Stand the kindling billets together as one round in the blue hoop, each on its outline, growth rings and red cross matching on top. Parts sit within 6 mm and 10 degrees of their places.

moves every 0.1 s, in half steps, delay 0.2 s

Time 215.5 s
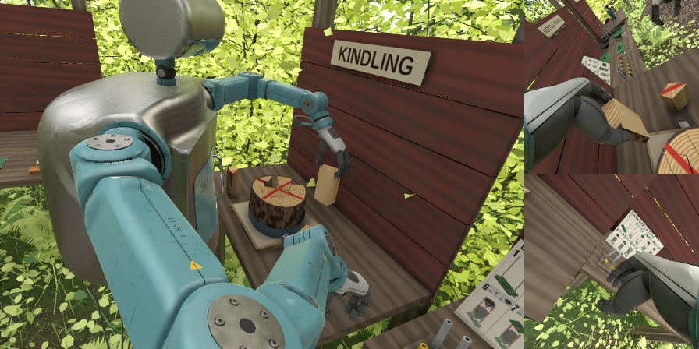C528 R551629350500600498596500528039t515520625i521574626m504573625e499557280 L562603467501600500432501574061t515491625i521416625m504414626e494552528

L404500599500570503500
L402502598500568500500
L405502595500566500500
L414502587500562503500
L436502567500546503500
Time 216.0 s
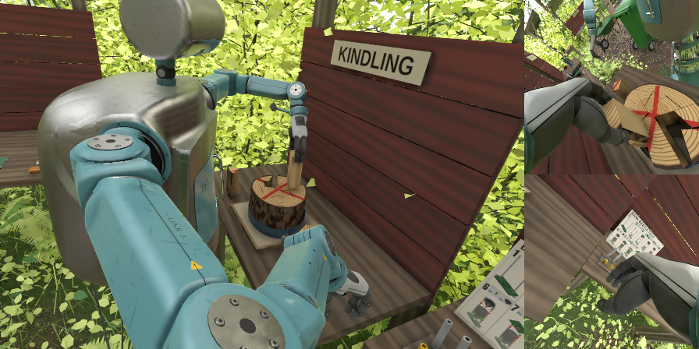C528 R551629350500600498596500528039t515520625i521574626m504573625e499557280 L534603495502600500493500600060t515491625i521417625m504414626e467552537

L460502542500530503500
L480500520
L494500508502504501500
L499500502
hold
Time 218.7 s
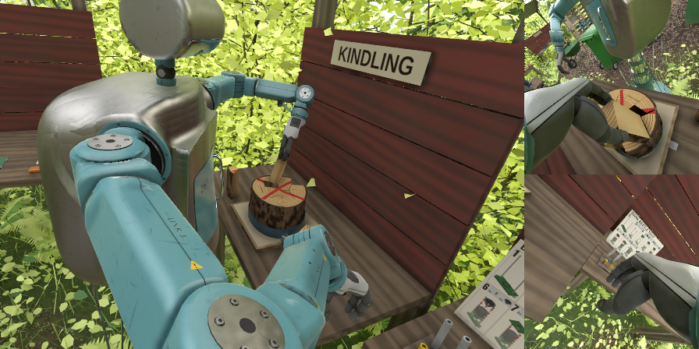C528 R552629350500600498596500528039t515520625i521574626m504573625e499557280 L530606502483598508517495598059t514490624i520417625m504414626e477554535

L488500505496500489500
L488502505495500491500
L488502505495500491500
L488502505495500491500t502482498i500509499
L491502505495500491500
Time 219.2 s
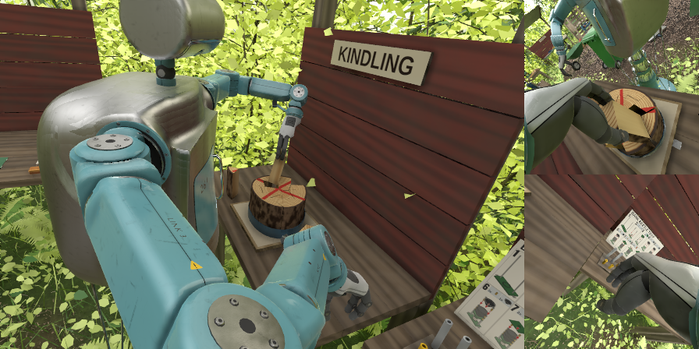C528 R551629350500600498596500528039t515520625i521574626m504573625e499557280 L527606503491599505517497598059t514490624i520417625m504414626e472553536

L491504505495500491500
L489506504496500492500
L489506504497500495500
L489506501497500495500
L490508499497500495500
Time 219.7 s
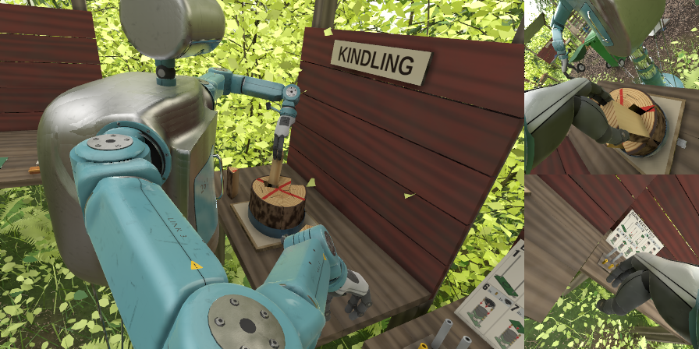C528 R551629350500600498596500528039t515520625i521574626m504573625e499557280 L525608504499600501517500599059t516490625i521417625m504414626e464552537

L490508499498500496500
L493506499
L497502500498500499500
hold
hold
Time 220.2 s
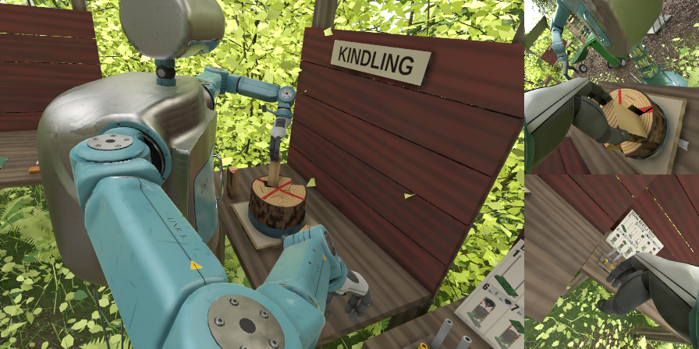C528 R551629350500600498596500528039t515520625i521574626m504573625e499557280 L523610504503600499517501599059t516490625i521417625m504414626e461552537

Lt499482498
L500504500
L500512500503500500500
L500524500
L500536500
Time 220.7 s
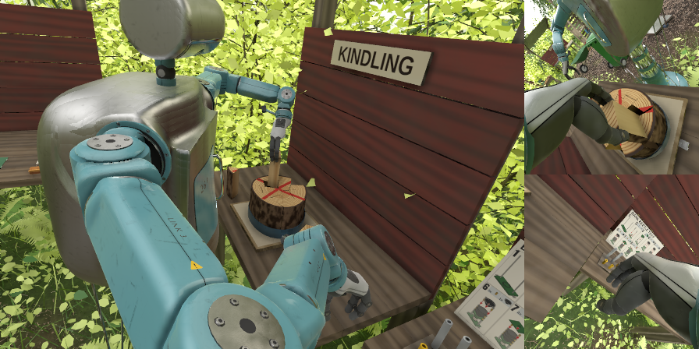C528 R551629350500600498596500528039t515520625i521574626m504573625e499557280 L523611504503600499517500599059t515490624i521417625m504414626e461552537

L500552503500498500500
L502566504
L500576503500498500500
L500578503
L500568503
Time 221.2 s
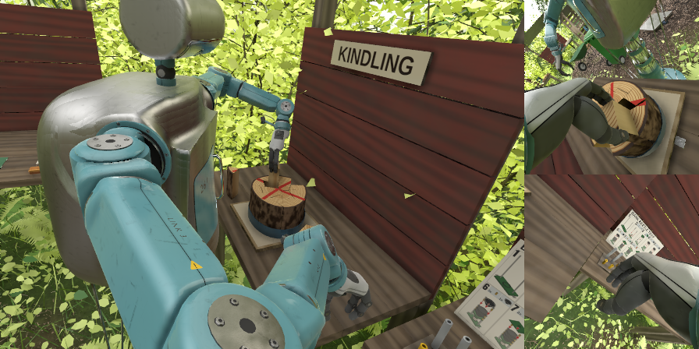C528 R551629350500600498596500528039t515520625i521574626m504573625e499557280 L523626505503600500515500599059t514490624i521417625m504414626e464553537

L500548503
L500530503
L502518501
L502510501
L500504500
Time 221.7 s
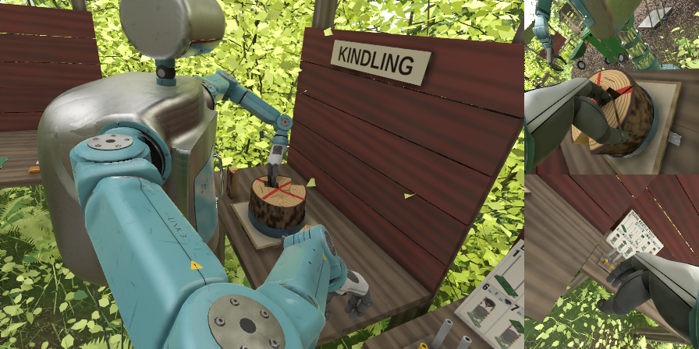C528 R551629350500600498596500528039t515520625i521574626m504573625e499557281 L523638506503600500515500599059t514490624i521417625m504414626e468556536

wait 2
Lt501491499i500505500m500504499
L500500500t500499500i500500501m500500501
L500498500t500501500i500499500m500499500
L500496500t500501500i500498500m500498500
L500488500t500502500i500498499m500498499
L500478500t500502500i500497500m500497500
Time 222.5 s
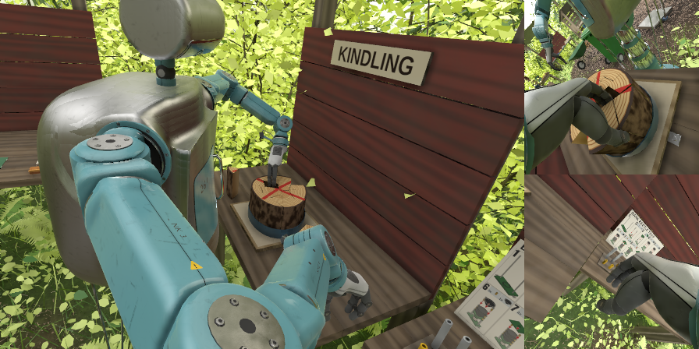C528 R551629350500600498596500528039t515520625i521574626m504573625e499557281 L523638506503600500515500599063t515492624i521416625m504413626e468556536

L500466500t500505500i500495500m500496500
L501460498t500504500m500498500
L505470488500494500500
L509484474500488500500t500501500
L520496441500472500500
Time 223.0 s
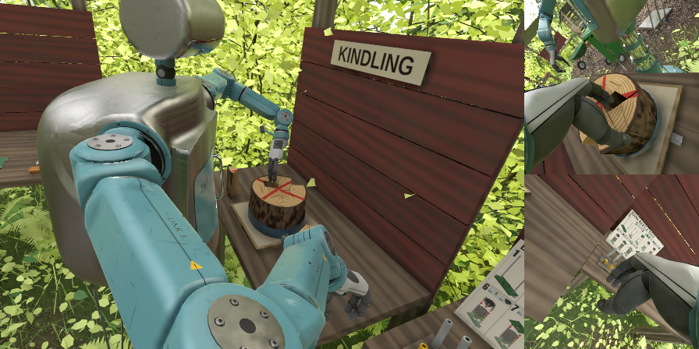C528 R551629350500600498596500528039t515520625i521574626m504573625e499557280 L524630505503600500514500599072t515497624i521410625m504409625e465554537

L532500409499458502500
L540500387499446502500
L542500378500442500500
L541500383500444500500
L536498392497450500500
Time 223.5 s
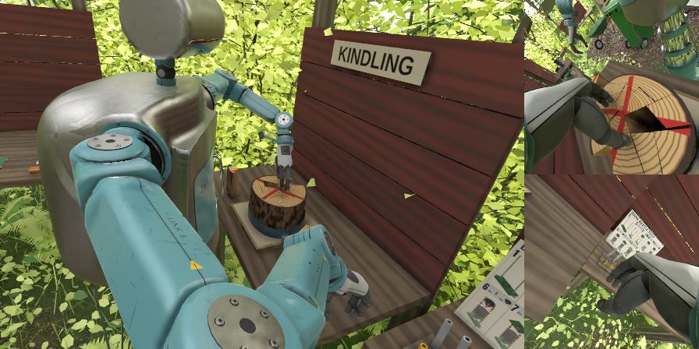C528 R551629350500600498596500528039t515520625i521574626m504573625e499557281 L531630485502600501480499598072t515497624i521410625m504409625e468555536

L535498399497454500500
L534500400497454500500
L532500402498454499500
L535502396498450499500e585560451
L541504386497444500500
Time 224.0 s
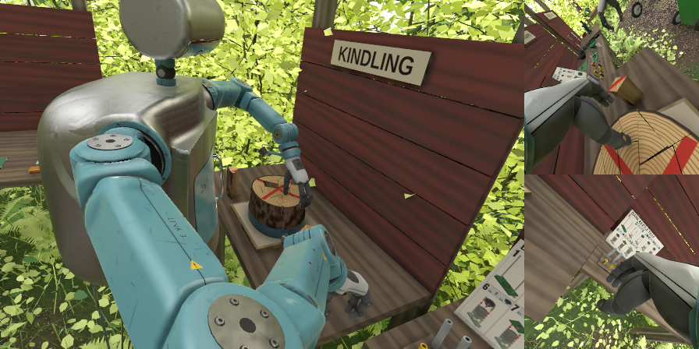C528 R551629350500600497596500528039t515520625i521574626m504573625e499557281 L540630457500600501440499580072t515497624i521410625m504409625e483561533

L539510397497448500500
L531512422498460499500
L517514454498476499500
L505510481
hold
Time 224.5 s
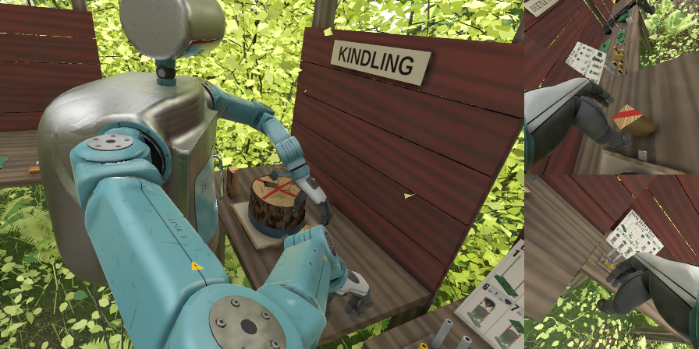C528 R552629350500600498596500528039t515520625i521574626m504573625e499557281 L549632432500600500413500549072t515497624i521410625m504409625e505577516

L500504500
hold
hold
hold
L500508503t500496500i500504500m500504500
L500516503t500490500i500510500m500510500
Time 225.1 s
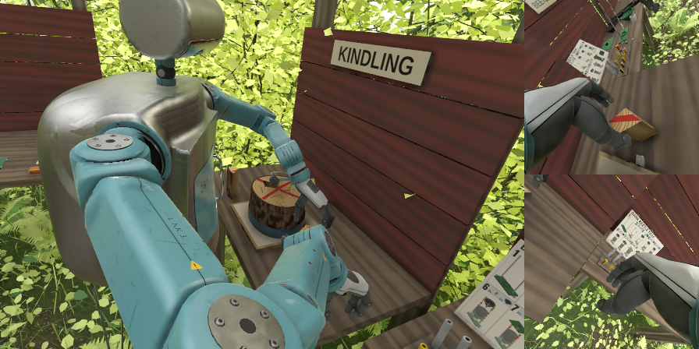C528 R551629350500600498596500528039t515520625i521574626m504573625e499557281 L549633431500600500412500548072t515497624i521410625m504409625e507580513

L499522502t500488500i500512500m500512500
L500526500t500489500i500512500m500512500
L500524500t500489500i500512500m500512500
L500518500t500490500i500512500m500512500
Lt500491500i500512500m500512500
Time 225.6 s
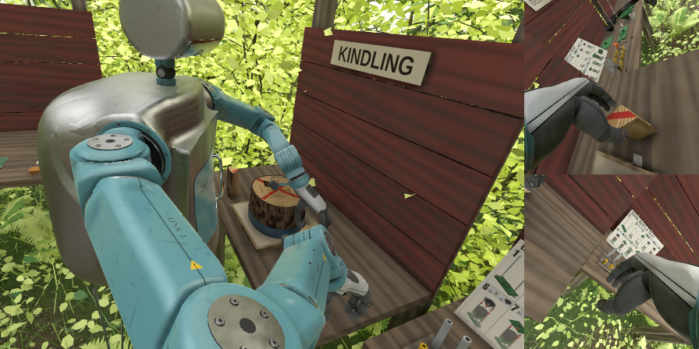C528 R551629350500600498596500528039t515520625i521574626m504573625e499557280 L549639431500600500412500548044t515483624i521425625m504424625e505582513

Lt500501500i500501500m500501500
Lt501494499i500503499m500500499
L499504502t502485496i500506497m500501498
Lt502481496i500510497m500504498
Lt502483496i500511497
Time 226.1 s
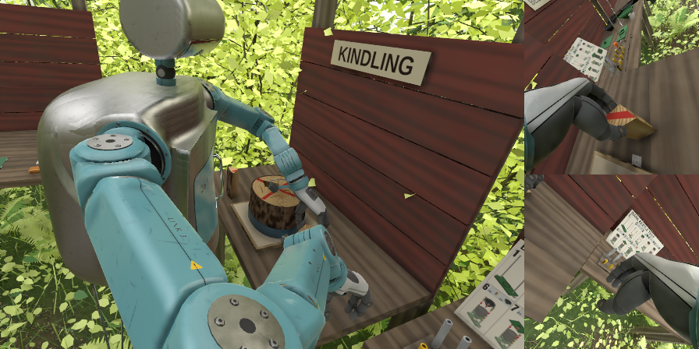C528 R551629350500600498596500528039t515520625i521574626m504573625e499557280 L549639431500600500412500548036t515481625i521430626m504430625e505582513

L500496500t502483496i500514497m501508498
L500478500
L501450498501500498500
L500410497t501482496m500506498e519456505
L499378502
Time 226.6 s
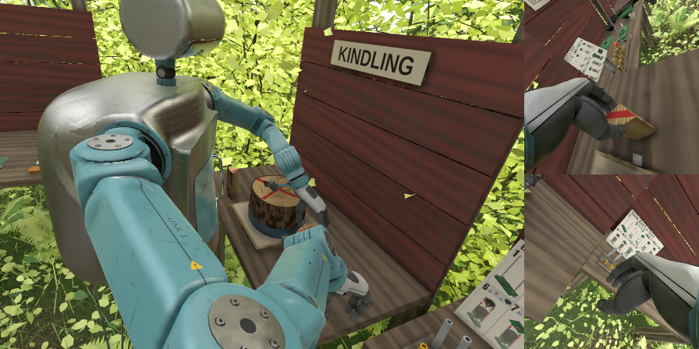C528 R551629350500600498596500528039t515520625i521574626m504573625e499557281 L549635431500600500412500548034t515479624i522431625m505430625e506581513

L492364519502510501500
L481370541502524501500
L466402575500544503500
L451438602500562503500
L446468614499568502500
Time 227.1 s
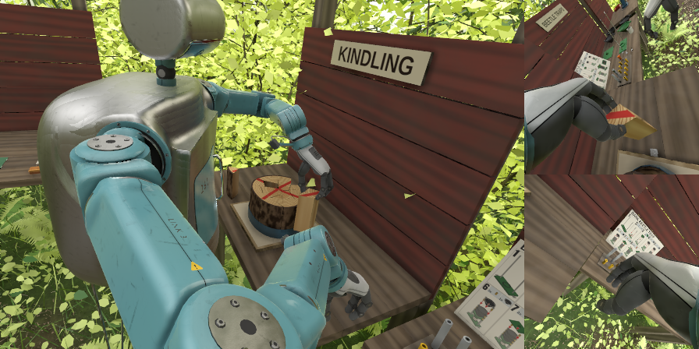C528 R552629350500600498596500528039t515520625i521574626m504573625e499557280 L546606437500600501419500558034t515479624i522431625m504430625e506567519

L450488612500566500500
L453498612500566500500
L451500615499568502500
L448500618499568502500
L446502617500568500500
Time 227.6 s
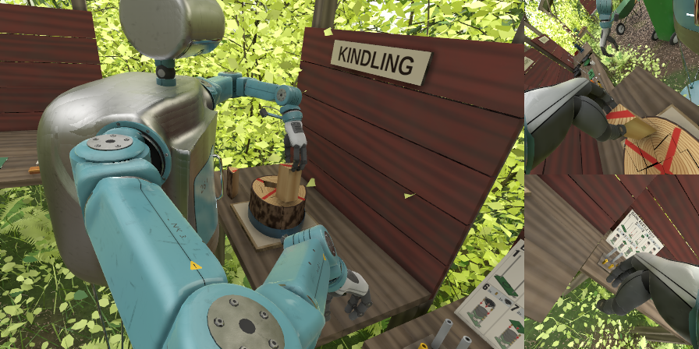C528 R551629350500600498596500528039t515520625i521574626m504573625e499557280 L533600466500600501466499594034t515479624i522431625m504430625e475554535

L455502601502560501500
L468502572500544503500
L481502544502526501500
hold
L498500506502502501500
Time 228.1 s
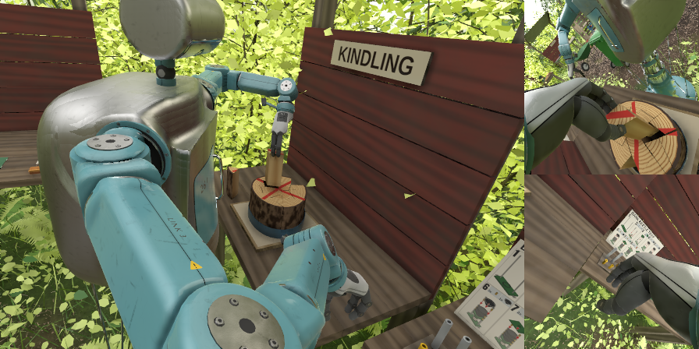C528 R551629350500600498596500528039t515520625i521574626m504573625e499557280 L521600491501600500517500599034t515479624i522431625m504430625e462550537

hold
hold
hold
hold
hold
L501502498
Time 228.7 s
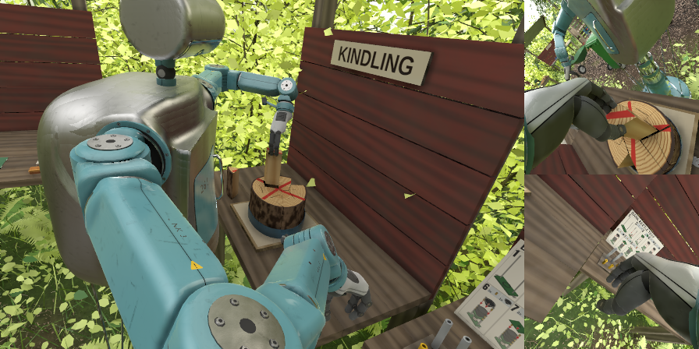C528 R551629350500600498596500528039t515520625i521574626m504573625e499557280 L521600492500600501518499598034t515479624i522431625m504430625e462550537

L503504497500496503500
L503508497500494503500
L501510498
L499510502
L499510502
L500512500
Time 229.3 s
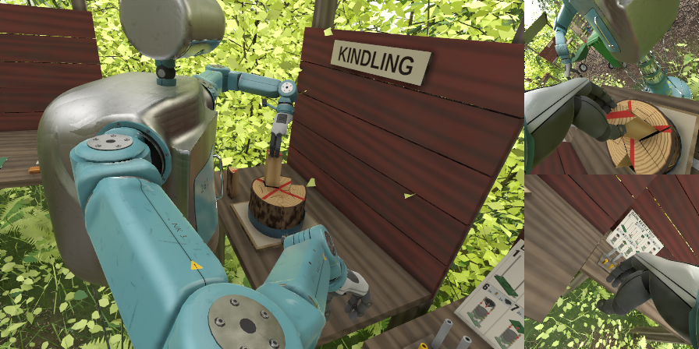C528 R551629350500600498596500528039t515520625i521574626m504573625e499557281 L521602492499600501515500599034t515479624i522431625m504430625e463550537

L500512500
L500510500
L500510500
L500510500
hold
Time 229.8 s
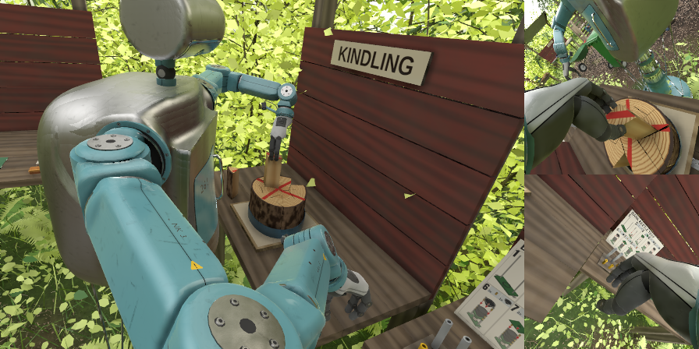C528 R551629350500600498596500528039t515520625i521574626m504573625e499557280 L521605492499600501515499599034t515479624i522431625m504430625e463550537

hold
L500502500
L500512500
L500526500
L500542500501502498500
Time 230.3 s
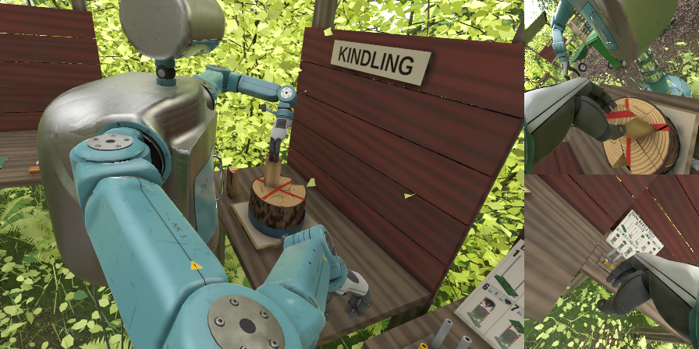C528 R551629350500600498596500528039t515520625i521574626m504573625e499557280 L521607492499600501515499599034t515479624i522431625m504430625e463550537

L502552501
L500558500500502500500
L500558500
L500556500
L502554501
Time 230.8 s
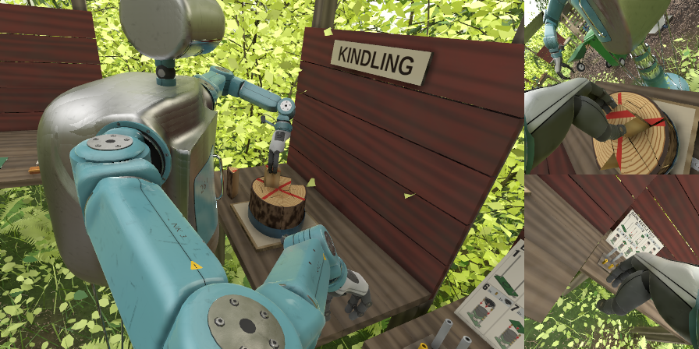C528 R551629350500600498596500528039t515520625i521574626m504573625e499557280 L521621492499600501516499599034t515479624i522431625m504430625e466553537

L500546500
L500536500
L500524500t502481496i499513497m500506499
L500514500
hold
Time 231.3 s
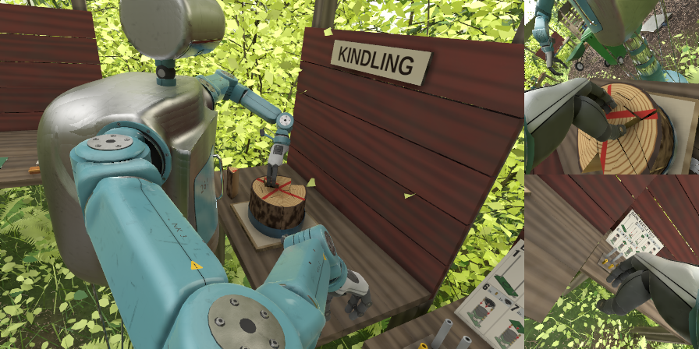C528 R551629350500600498596500528039t515520625i521574626m504573625e499557280 L521632492499600501516499599034t515479624i522431625m504430625e468555536

L500500500
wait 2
Lt501490498i499507498m500503499
L500498500t499500500i500501500m500501500
Lt500501500i500499500m500499500
L500496500t500501500i500498500m500498500
L500490500t500501500i500497500m500497500
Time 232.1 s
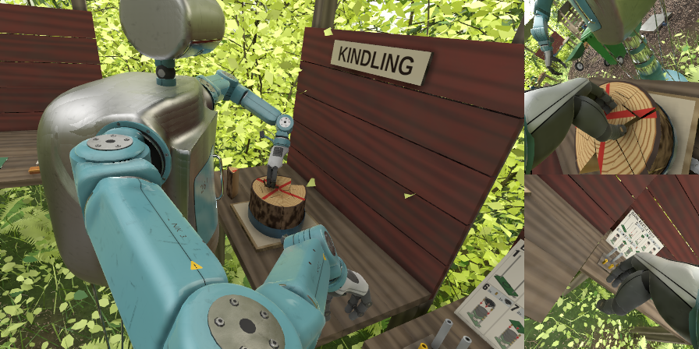C528 R551629350500600498596500528039t515520625i521574626m504573625e499557280 L521633492499600501516499599035t515480624i521430625m504430626e469556536

L500486500t500503500i500494500m500494500
L500484500i500494500m500494500
L500484500t500502500
L500490500
L500496500
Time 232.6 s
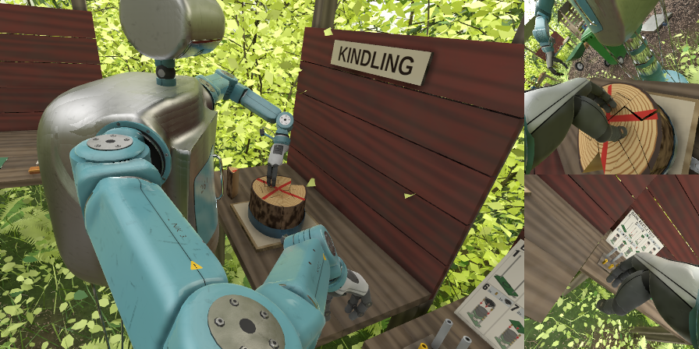C528 R551629350500600498596500528039t515520625i521574626m504573625e499557280 L522630492499600501516499599044t515483624i521425626m504425626e468555536

hold
hold
hold
L493500505500492500500t500505500i500495500m500495500
L486500514500480500500t500510500i500490500m500489500
L473500527500460500500t500515500i500485500m500485500e442470504
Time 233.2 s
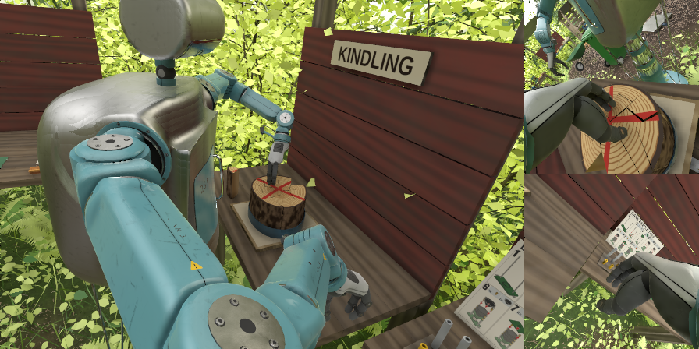C528 R552629350500600498596500528039t515520625i521574626m504573625e499557280 L521629492499600501514499599048t515485624i521422626m504422626e467554537

L460500535500442500500e419458500
L454500542500432500500e406450494
L450498544498428499500
L449500546498426499500
L450500547500426500500
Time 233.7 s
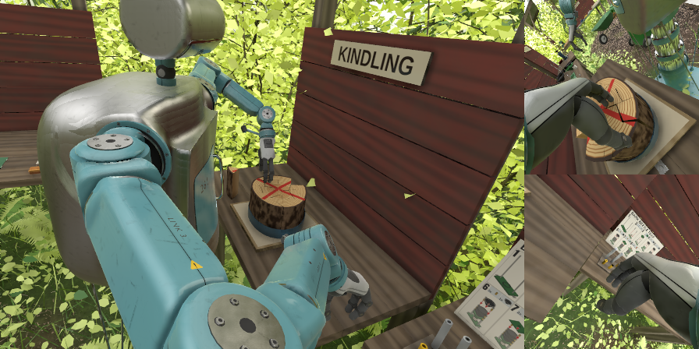C528 R551629350500600498596500528039t515520625i521574626m504573625e499557280 L512629501499600501470499595077t515499624i521407626m504407626e452546536

L450500547500426500500
L449500546500426500500
L449500546501428498500
L450500547501428498500
L450504547500426500500
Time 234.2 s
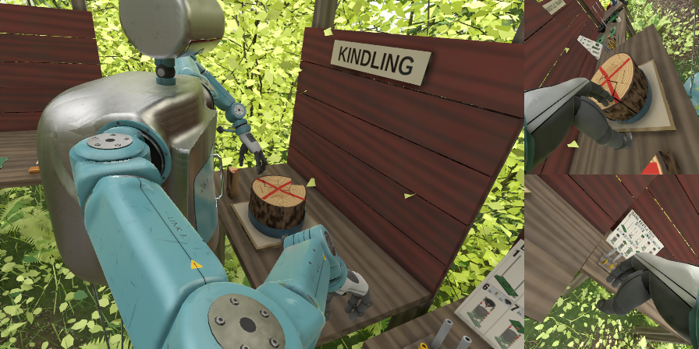C528 R551629350500600498596500528039t515520625i521574626m504573625e499557281 L499629513499600500416500554078t515500624i521407626m504407626e430533529

L450510547500426500500
L453514544500430500500
L457516539502436501500
L467512530502454501500
L479508519500472500500e510490501
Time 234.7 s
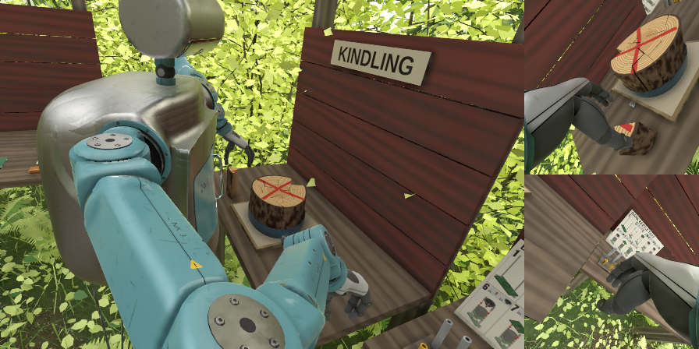C528 R551629350500600498596500528039t515520625i521574626m504573625e499557281 L485631526500600500401500485078t515500624i521407626m504407626e422523521

L491504511501486498500e509496502
Le506498502
hold
hold
hold
